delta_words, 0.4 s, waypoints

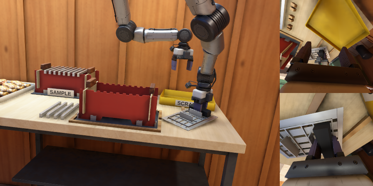R 316 339 1087, 0 100 7, 73 -5 68, 34. L 241 170 1286, 0 100 1, 95 0 30, 81. Base. Camera 1219, 2 25 97, 100 -7 0

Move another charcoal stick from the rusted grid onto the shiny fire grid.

R right 1 down 1 tipaway 0 open 15 L right 0 B500500500
